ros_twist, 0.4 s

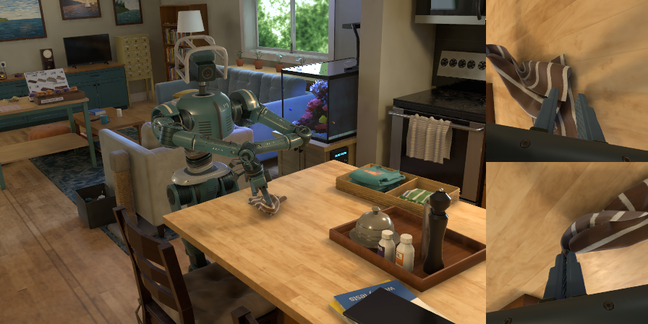R 606 -95 85, 20 28 -94, -82 58 0, 2. L 395 1 27, 64 -33 -69, -63 29 -72, 24. Base. Camera 1923 -1151 843, -77 55 -33, 60 80 -5

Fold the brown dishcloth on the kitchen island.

right_twist: {linear: {x: 0.000, y: 0.000, z: 0.000}, angular: {x: 0.00, y: 0.00, z: 0.00}}
right_gripper: {position: 0.005}
left_twist: {linear: {x: 0.000, y: 0.000, z: -0.004}, angular: {x: 0.00, y: 0.00, z: 0.00}}
left_gripper: {position: 0.024}
cmd_vel: {linear: {x: 0.000, y: 0.000}, angular: {z: 0.000}}
